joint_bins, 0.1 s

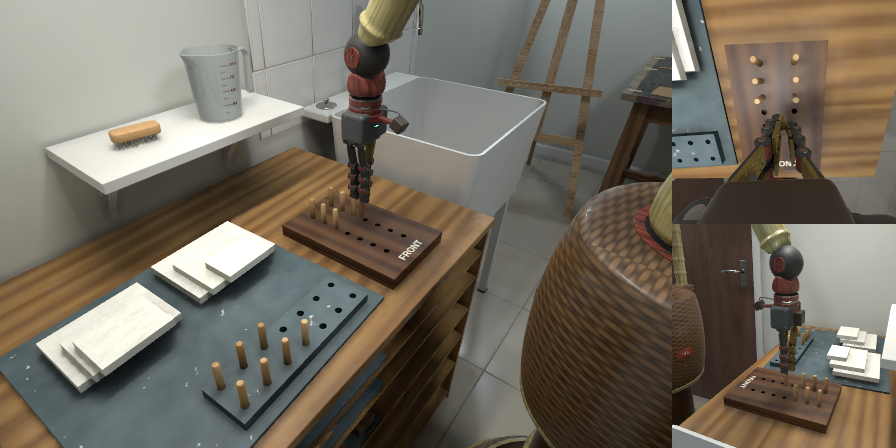R joints -5 26 35 89 1 31 -6, 592 51 860, -1 1 -100, 17 -98 -1, 9. Torso joints 265. Base. Camera 42 613 1310, 62 -55 -56, -67 -75 -1

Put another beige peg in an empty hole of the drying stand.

130 131 129 126 128 127 126 1 128 128 128 128
